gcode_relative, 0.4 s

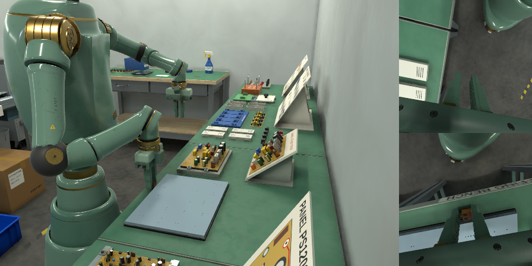R 286 -204 820, 0 0 -100, 34 94 0, 21. L 381 288 907, 0 0 -100, -94 34 0, 16. Base. Camera 385 -1144 1306, 6 94 -32, 100 -6 0

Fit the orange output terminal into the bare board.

T1 G91 G1 X22.4 Y1.1 Z24.2 A0.0 B0.0 C0.0 S17.1
